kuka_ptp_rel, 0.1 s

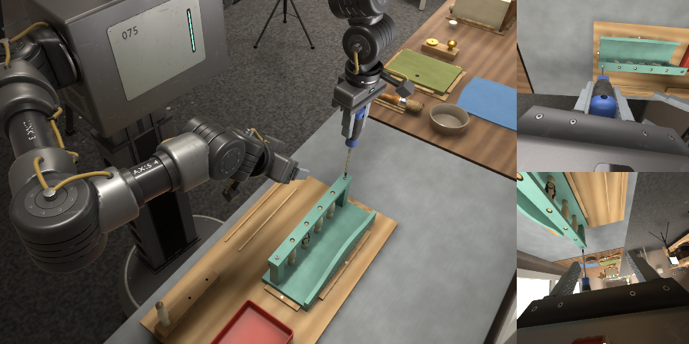R joints 91 22 -95 115 -41 3 86, 429 58 235, -9 70 -71, -99 -13 0, 84. L joints 127 24 -125 113 -60 24 -7, 489 202 283, 0 0 -100, -3 -100 0, 33. Torso joints 817. Base. Camera 860 -433 925, -49 47 -74, 71 71 -2

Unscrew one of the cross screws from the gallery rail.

L: PTP_REL {A1 0.19, A2 -0.17, A3 -0.58, A4 -0.66, A5 0.46, A6 0.74, A7 -12.03}
L: GRIP(0.0)
